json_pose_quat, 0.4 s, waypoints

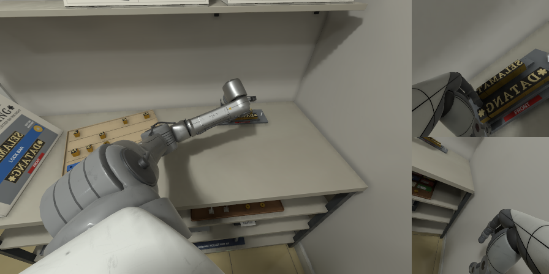R 468 -332 911, 0 0 -100, 91 42 0, 25, tips 14 22 134, 16 80 136, 7 47 80, -11 43 71. L 663 545 837, 0 0 -100, -57 -82 0, 22, tips 14 -25 134, 16 -78 136, 7 -48 75, -11 -44 68. Base. Head 50 43. Camera 108 64 1374, 47 56 -68, 77 -64 0
{"right": {"position": [0.468, -0.332, 0.911], "rotation": [0.000, -0.536, -0.844, 0.000], "gripper": 0.025, "thumb": [0.014, 0.022, 0.134], "index": [0.016, 0.080, 0.136], "middle": [0.007, 0.047, 0.080], "ring": [-0.011, 0.043, 0.071]}, "left": {"position": [0.663, 0.545, 0.837], "rotation": [0.000, 0.954, -0.299, 0.000], "gripper": 0.022, "thumb": [0.014, -0.025, 0.134], "index": [0.016, -0.078, 0.136], "middle": [0.007, -0.048, 0.075], "ring": [-0.011, -0.044, 0.068]}, "base": [0.000, 0.000, 0.000], "head": [0.871, 0.752]}

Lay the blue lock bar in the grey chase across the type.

{"right": {"gripper": 0.022, "thumb": [0.014, 0.024, 0.134], "index": [0.016, 0.077, 0.135], "middle": [0.007, 0.047, 0.081], "ring": [-0.011, 0.043, 0.072]}, "left": {"gripper": 0.021, "index": [0.016, -0.077, 0.136], "middle": [0.007, -0.047, 0.080], "ring": [-0.011, -0.044, 0.071]}}
